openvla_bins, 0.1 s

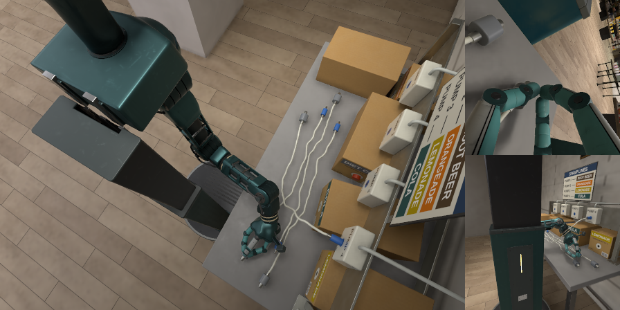R 51 341 897, -51 81 29, -86 -47 -20, 4, tips 0 -12 153, 4 2 152, -12 7 152. Base. Camera 1028, -11 -33 -94

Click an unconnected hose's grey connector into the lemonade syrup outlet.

128 127 128 128 128 128 13 128 124 128 133 131 128 126 129 128 128 128 128
